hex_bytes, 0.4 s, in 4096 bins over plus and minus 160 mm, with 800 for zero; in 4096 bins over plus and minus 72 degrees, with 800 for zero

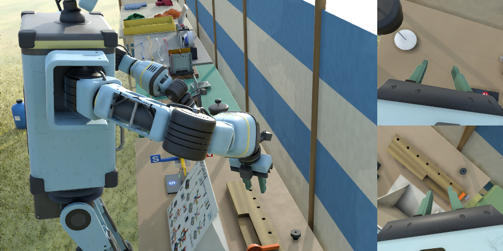R 141 748 1211, 16 96 25, 85 -1 -52, 36. L 7 820 1797, 49 87 4, 12 -2 -99, 60. Base. Camera 1644, -3 41 91, 100 7 0

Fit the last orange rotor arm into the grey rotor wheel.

6AF9C589977D7EC9C5ABF800800800800800800754800800800
